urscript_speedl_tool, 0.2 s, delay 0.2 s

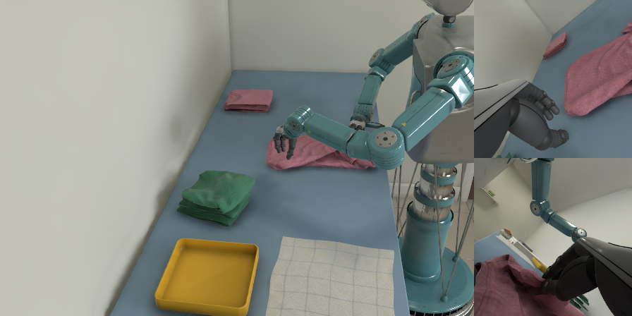R 391 912 1553, -33 65 -68, -29 -76 -58, 0, tips 16 36 124, 21 49 125, 4 47 126. L 133 852 1442, -4 100 9, 41 10 -90, 30, tips 15 -25 125, 21 -69 125, 4 -70 125. Base. Camera 966, -2 52 86, 100 4 0

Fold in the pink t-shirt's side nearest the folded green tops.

speedl(in_tool([0.000, 0.000, 0.000, 0.00, 0.00, 0.00]), a=5) # right
rq_move(255) # right
set_thumb([0.000, 0.000, 0.000]) # right
set_index([0.000, 0.000, 0.000]) # right
set_middle([0.000, 0.000, 0.000]) # right
speedl(in_tool([0.050, -0.028, 0.077, 0.38, 0.00, 0.03]), a=5) # left
rq_move(174) # left
set_thumb([0.000, 0.000, 0.000]) # left
set_index([0.000, 0.000, 0.000]) # left
set_middle([0.000, 0.000, 0.000]) # left
set_base([0.000, 0.000, 0.00])
